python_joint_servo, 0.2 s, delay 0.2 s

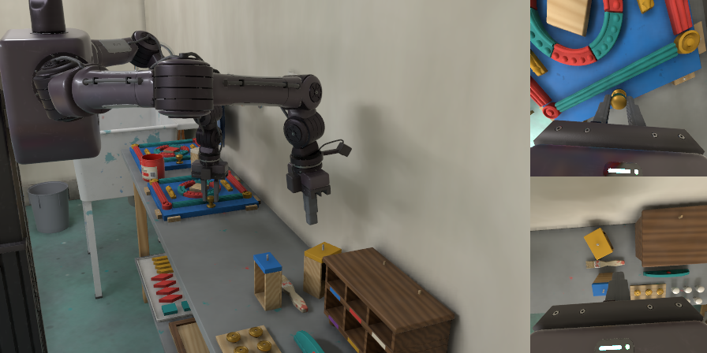R joints 104 56 -112 87 -74 5 119, 548 -355 227, 12 0 -99, 3 -100 0, 0. L joints 93 40 -132 89 -50 3 -162, 481 256 52, 0 0 -100, 85 -53 0, 27. Torso joints 798. Base. Camera 66 -1332 719, 33 88 -34, 93 -35 0
right.servo_j([1.814, 0.984, -1.950, 1.512, -1.296, 0.082, 2.071])
right.gripper.move(0.000)
left.servo_j([1.624, 0.690, -2.296, 1.560, -0.878, 0.049, -2.830])
left.gripper.move(0.027)
torso.move(0.798)
base.move(0.000, 0.000, 0.000)

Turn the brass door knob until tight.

right.servo_j([1.812, 0.984, -1.950, 1.513, -1.294, 0.081, 2.072])
left.servo_j([1.629, 0.699, -2.297, 1.571, -0.873, 0.044, -2.839])
left.gripper.move(0.042)
